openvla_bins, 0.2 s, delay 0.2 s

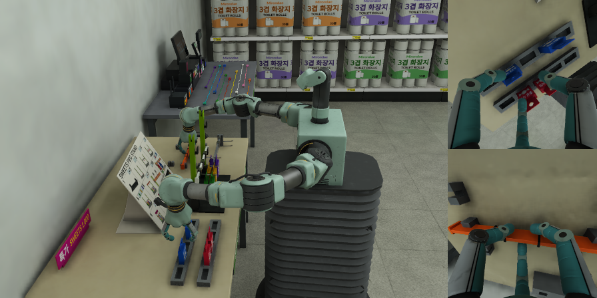R -187 17 2316, -5 78 62, -59 48 -65, 32, tips 0 -24 147, 20 12 147, -21 12 146. L -144 292 1516, 6 71 70, 9 -70 71, 63, tips 0 40 147, 34 -20 147, -34 -20 147. Base. Camera 1052, -3 -90 -44

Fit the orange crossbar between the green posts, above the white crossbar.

128 128 128 128 128 128 30 128 131 128 125 126 128 130 127 128 128 128 128 128 128 128 114 128 128 128 128 128 128 128 128 128 128 128 128
